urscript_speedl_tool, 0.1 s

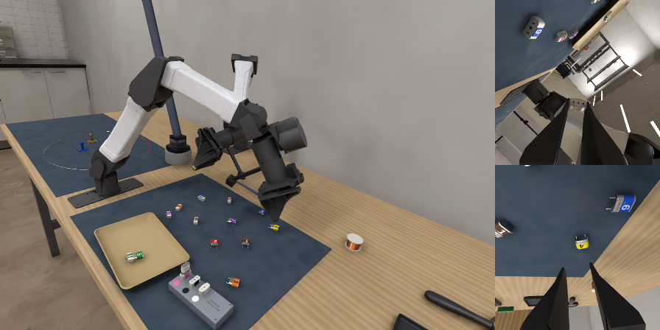R 103 387 569, 47 86 -17, 32 1 95, 33. L -121 337 714, -75 22 -63, 24 -79 -56, 21. Camera 439, 3 41 91, 100 -8 0

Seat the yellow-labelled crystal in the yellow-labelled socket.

speedl(in_tool([-0.001, 0.017, 0.024, 0.01, 0.02, 0.06]), a=5) # right
rq_move(144) # right
speedl(in_tool([-0.002, 0.000, -0.014, -0.08, -0.10, 0.14]), a=5) # left
rq_move(217) # left
